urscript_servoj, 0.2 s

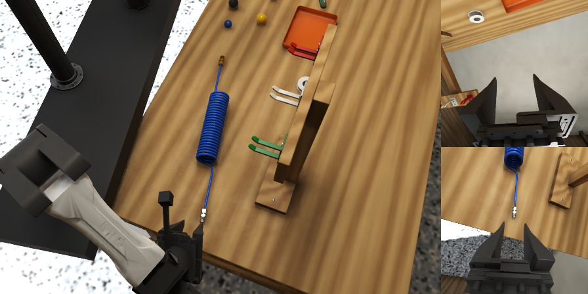R joints -29 27 112 51 56 54, 370 -328 80, 14 56 -82, 98 2 18, 40. L joints -5 -19 146 -22 71 -14, 446 286 223, 94 -25 -25, 29 95 14, 75. Camera 487 -532 890, -10 44 -89, 98 19 -2
servoj([-0.5006, 0.4711, 1.9598, 0.8852, 0.9835, 0.9410]) # right
rq_move(119) # right
servoj([-0.0790, -0.3299, 2.5549, -0.3821, 1.2467, -0.2357]) # left
rq_move(0) # left

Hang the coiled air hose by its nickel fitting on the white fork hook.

servoj([-0.4910, 0.5416, 1.8944, 0.9607, 0.9910, 0.9579]) # right
